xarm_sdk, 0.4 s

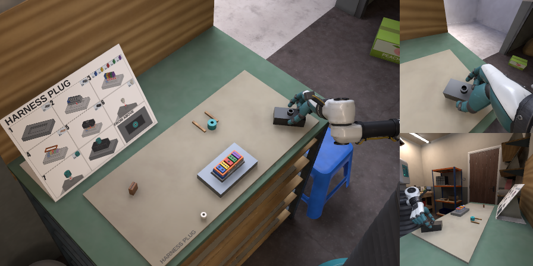R 383 -465 50, 55 -1 -84, -2 -100 0, 38, tips 15 10 124, 15 83 126, 6 44 74, -10 40 66, -22 39 60. Base. Camera 607 535 1247, 5 -59 -80, -100 -9 1
arm.set_servo_cartesian([383.5, -464.6, 50.1, 179.7, -33.1, -1.0])
arm.set_gripper_position(337)
arm.move_thumb(15.2, 10.3, 124.5)
arm.move_index(15.1, 83.2, 125.6)
arm.move_middle(6.2, 43.5, 74.1)
arm.move_ring(-9.8, 39.8, 66.4)
arm.move_little(-21.7, 39.2, 59.8)
base.move(0.0, 0.0, 0.0)

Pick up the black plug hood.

arm.set_servo_cartesian([383.2, -464.7, 47.3, 179.7, -33.0, -1.0])
arm.set_gripper_position(258)
arm.move_thumb(15.2, 16.1, 124.5)
arm.move_index(15.1, 75.8, 125.6)
arm.move_ring(-9.8, 39.8, 66.5)
arm.move_little(-21.5, 39.2, 59.9)
base.move(-0.1, 0.0, 0.0)
